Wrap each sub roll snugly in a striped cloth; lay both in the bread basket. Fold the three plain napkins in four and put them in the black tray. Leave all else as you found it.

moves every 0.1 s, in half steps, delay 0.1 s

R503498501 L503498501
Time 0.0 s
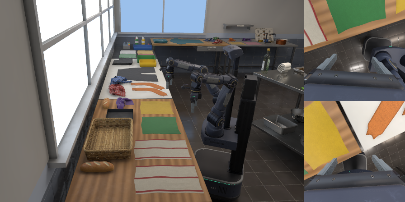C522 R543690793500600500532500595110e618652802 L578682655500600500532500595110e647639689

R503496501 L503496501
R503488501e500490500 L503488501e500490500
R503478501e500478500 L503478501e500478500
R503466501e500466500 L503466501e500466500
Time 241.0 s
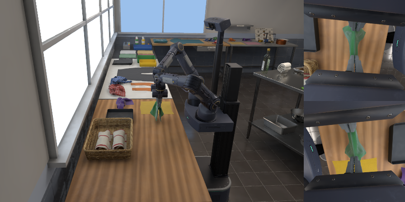C522 R515687701500599488400500495002e553596768 L517687678499599512600500505002e564618609

hold
hold
hold
hold
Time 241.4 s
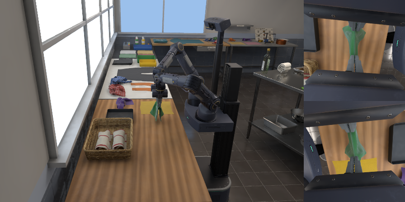C522 R515688701500599488400500495002e553596768 L517687678499599512600500505002e564618609

R494496502 L494496502499500503500
R485492502499500503500 L485492502
R474488504499500506500 L474486504499500506500
R465484505500500507500 L465482505500500507500
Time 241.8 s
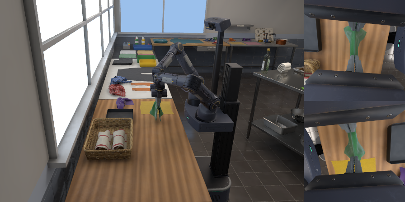C522 R512686701499599488400498495002e553597768 L514686678497599512600502505002e563618610

R457480506501500509500 L458480505499500510500
R451480505499500510500 L451480505499500510500
R447480506498500511500 L447480506499500510500e477510512
R447484506499500510500 L448484504499500510500e476512511
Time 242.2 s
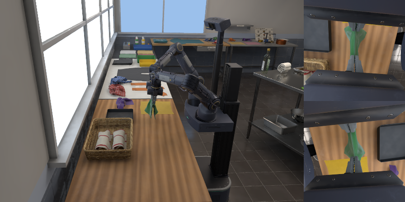C522 R501682702492599487400492495002e552598767 L503682679491599512599509505002e559618613

R447488506500500512500 L448488504499500510500e477512512
R448492504500500512500 L448492504499498510500e478510514
R447492506499500513500 L447494506499498513500e476510515
R445494507499500513500 L446494504499500513500
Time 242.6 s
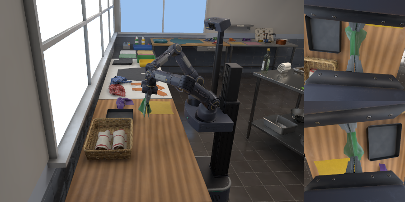C522 R490680702484598487401484495002e549600766 L492680680483598511598516506002e554621616

R447496506499500513500 L447496506499500513500
R444496505499498513500 L444496505500500514500
R447496506499500513500 L447494506500500514500
R447496506500500512500 L446494504499500513500
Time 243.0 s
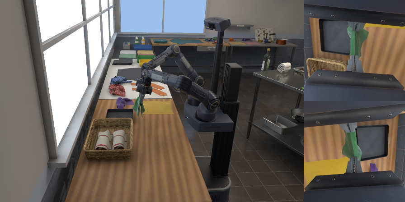C522 R478680703476596486403475495002e545602765 L480680681474596511597525505002e550622619

R444494505500500512500 L445496507499500513500e476518518
R444496505499500513500 L444498505499498513500e474520519
R444496505499500513500 L446496504499498513500e477518517
R446496504500500514500 L448494504499500513500
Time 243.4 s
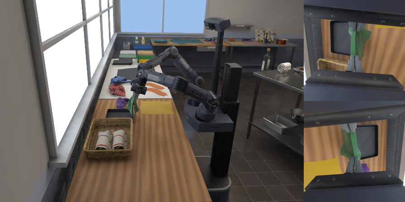C522 R465679704468594485406467495002e541606763 L467679681466594509594534506002e545626623

R446496504500500514500 L446496504499500513500
R446496504499500513500 L444496502499500513500
R446496504499500513500 L446496501500500512500
R446498501499498513500 L446496501501500513500
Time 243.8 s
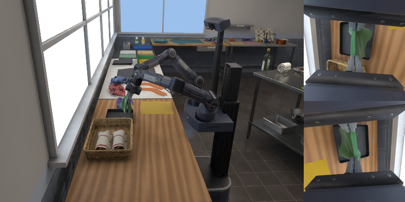C522 R453679705460590485409458495002e538610761 L455679682458590509591542505002e541628627

R446496501499500513500 L446496501500498514500
R446496501500500512500 L446498501499498513500
R449500502500500512500 L449498502498500511500
R448504500499500513500 L448504500498500511500e477528524
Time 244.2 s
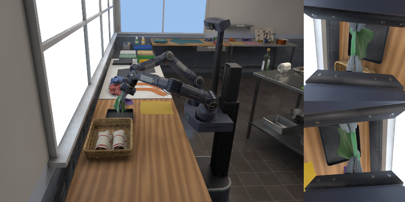C522 R441679704453587484413451494002e533615758 L443679682451587508587549506002e537631632

R446506501499500513500 L448506500500500512500e476532522
R448508500500500512500 L447508498500500512500
R447510498500500512500 L447510498499500513500
R450512499499500510500 L450512499499500513500
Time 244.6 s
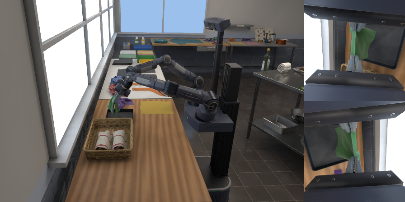C522 R429681704446582484417444495002e528623754 L431681681444582508583556505002e532637637

R454512498499500510500 L454510498499500510500
R461510499499500510500 L461508499500500507500
R471508499498500508500 L471508499500500507500
R481504500499500506500 L481504500499500506500
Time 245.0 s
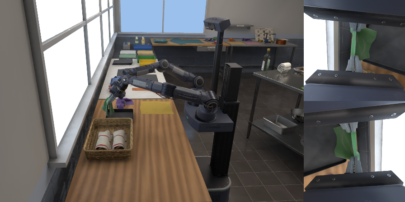C522 R420684704441579483421439495002e524630751 L422683681439579508579561505002e529642642

R493500500 L492500498
hold
R503498501
L503498501
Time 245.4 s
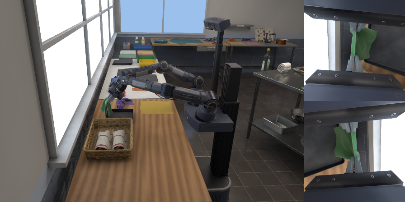C522 R419684703440578483421438495002e524632750 L421684681438578508579562505002e529642643

hold
hold
hold
hold
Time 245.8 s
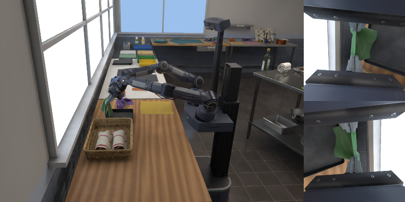C522 R419684703440578483421438495002e524632750 L421684681438578508579562505002e529643643

hold
hold
hold
hold
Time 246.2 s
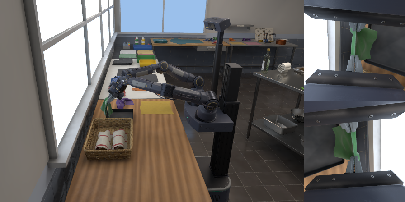C522 R419684703440578483421438495002e524632750 L421684681438578508579562505002e529643643

hold
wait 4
R503502501 L503502501
R501508502 L501508502
R501514502 L500514500
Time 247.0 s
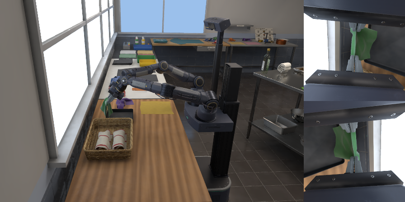C522 R419685703440578483421438495002e524632750 L421685681438578508579562505002e529643643

R501518502 L500518500
R501520502 L501520502
R504522502 L503522501
R508522502 L507520500
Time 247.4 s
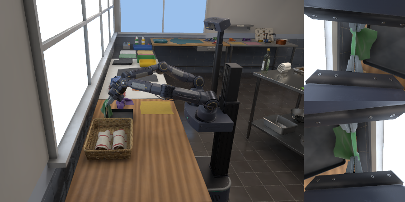C522 R418690704440578483421438495002e523634750 L421689681438578508579562505002e528645643

R514518500 L514518500e502510485
R521518503 L523516502501500502500e504506476
R525516503 L525516503
R525514503 L524516501
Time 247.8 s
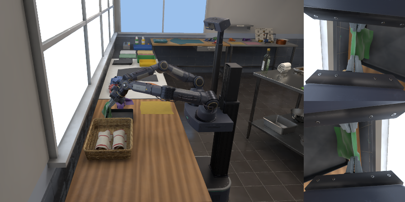C522 R422694704440578483422438495002e524630752 L424693681438578508578562505002e529645638

R524514501 L523516502
R523514502 L523516502
R523514502 L523512502
R524514501 L524512501
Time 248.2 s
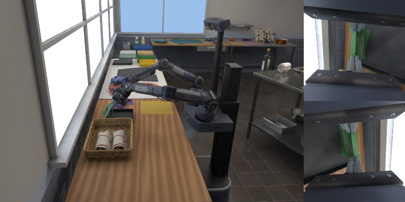C522 R426697704440578483421438495002e526627753 L429697682438578508578562505002e531644635

R525512503 L525514503
R525514503 L525514503
R524512501 L525512503
R524514501 L524514501
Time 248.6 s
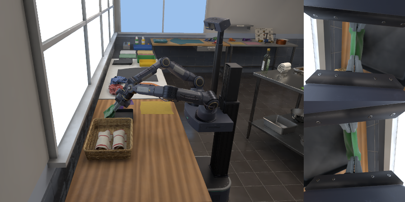C522 R431701705440578483421438495002e528623753 L433700682438578508578562505002e533642632

R524512501 L524514501
R524514504 L524514504
R524514504 L524514504e502506489
R523514502 L523514502
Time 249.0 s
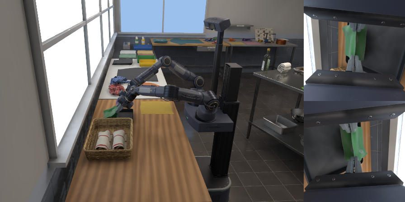C522 R436704705440578483422438495002e530621753 L438704683438578508578562505002e534641629

R523514502 L523514502
R523514502501500502500 L523514502
R523514502 L524516501
R523514502 L522514500499500503500
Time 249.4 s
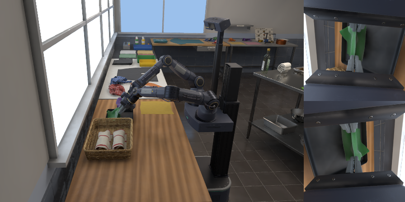C522 R440707705439578483422438495002e532618750 L443707683438578508578562505002e535641627

R523514502 L523514502
R523514502498500501500 L524514504
R524516504 L523514502
R523516502501500502500 L523514502
